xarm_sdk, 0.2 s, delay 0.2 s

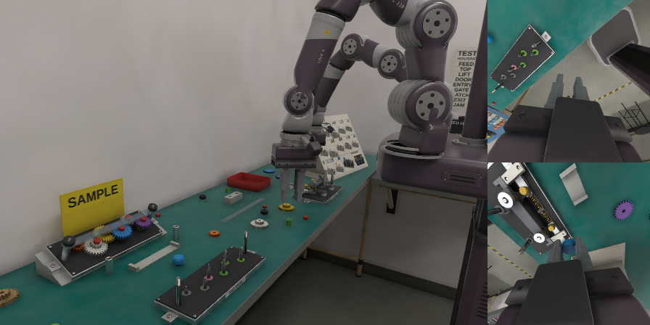R 477 -316 109, 1 0 -100, 94 -33 1, 27. L 291 319 177, 0 0 -100, -77 -64 0, 23. Base. Camera -14 1056 450, 50 -83 -24, -85 -52 4
right.set_servo_cartesian([477.1, -316.4, 109.1, 179.3, -0.1, 70.5])
right.set_gripper_position(243)
left.set_servo_cartesian([291.5, 319.1, 176.6, 179.9, 0.1, -50.3])
left.set_gripper_position(205)
base.move(0.0, 0.0, 0.0)

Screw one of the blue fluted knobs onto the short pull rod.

right.set_servo_cartesian([413.6, -297.7, 126.4, 180.1, 0.0, 113.8])
right.set_gripper_position(191)
left.set_servo_cartesian([291.2, 318.9, 176.8, 180.0, 0.0, -50.3])
base.move(0.0, -0.1, 0.0)
